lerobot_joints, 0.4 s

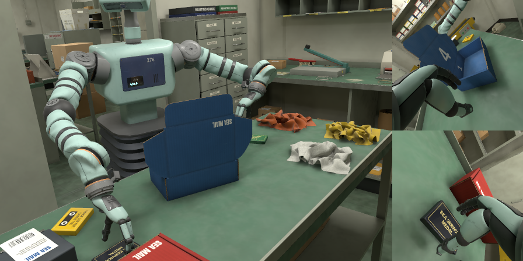R joints 62 42 -50 40 79 -49 0, 685 -366 36, 6 -20 -98, 96 29 0, 76, tips 12 -5 105, 17 83 105, 3 84 105. L joints 38 58 -25 105 117 -80 -8, 461 196 147, -1 -16 -99, -36 92 -14, 44, tips 12 -11 104, 18 -67 105, 4 -67 105. Torso joints 300. Base. Camera 1337 -525 510, -81 49 -32, 53 84 -7
{"right_j1.pos": 62.0, "right_j2.pos": 41.9, "right_j3.pos": -50.0, "right_j4.pos": 39.9, "right_j5.pos": 78.9, "right_j6.pos": -49.2, "right_j7.pos": -0.2, "right_grip.pos": 94, "right_thumb_x.pos": 12.4, "right_thumb_y.pos": -5.0, "right_thumb_z.pos": 104.6, "right_index_x.pos": 17.3, "right_index_y.pos": 83.0, "right_index_z.pos": 105.3, "right_middle_x.pos": 3.3, "right_middle_y.pos": 83.8, "right_middle_z.pos": 105.1, "left_j1.pos": 37.7, "left_j2.pos": 57.9, "left_j3.pos": -24.8, "left_j4.pos": 104.8, "left_j5.pos": 117.1, "left_j6.pos": -80.4, "left_j7.pos": -8.1, "left_grip.pos": 54, "left_thumb_x.pos": 12.1, "left_thumb_y.pos": -11.2, "left_thumb_z.pos": 104.2, "left_index_x.pos": 17.6, "left_index_y.pos": -67.2, "left_index_z.pos": 104.9, "left_middle_x.pos": 3.9, "left_middle_y.pos": -67.3, "left_middle_z.pos": 105.0, "t1.pos": 299.9, "forward.pos": 0.0, "left.pos": 0.0, "turn_left.pos": 0.0}

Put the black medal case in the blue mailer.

{"right_j1.pos": 62.4, "right_j2.pos": 38.4, "right_j3.pos": -49.1, "right_j4.pos": 32.8, "right_j5.pos": 80.0, "right_j6.pos": -46.1, "right_j7.pos": -6.4, "right_grip.pos": 93, "right_thumb_x.pos": 12.3, "right_thumb_y.pos": -4.6, "right_thumb_z.pos": 104.4, "right_index_x.pos": 17.3, "right_index_y.pos": 83.1, "right_index_z.pos": 105.3, "right_middle_x.pos": 3.3, "right_middle_y.pos": 84.3, "right_middle_z.pos": 105.2, "left_j1.pos": 37.7, "left_j2.pos": 57.9, "left_j3.pos": -24.8, "left_j4.pos": 104.9, "left_j5.pos": 117.1, "left_j6.pos": -80.3, "left_j7.pos": -8.1, "left_grip.pos": 54, "left_thumb_x.pos": 12.2, "left_thumb_y.pos": -11.1, "left_thumb_z.pos": 104.2, "left_index_x.pos": 17.5, "left_index_y.pos": -67.3, "left_index_z.pos": 104.9, "left_middle_x.pos": 3.9, "left_middle_y.pos": -67.5, "left_middle_z.pos": 105.0, "t1.pos": 299.9, "forward.pos": -0.1, "left.pos": 0.0, "turn_left.pos": 0.0}
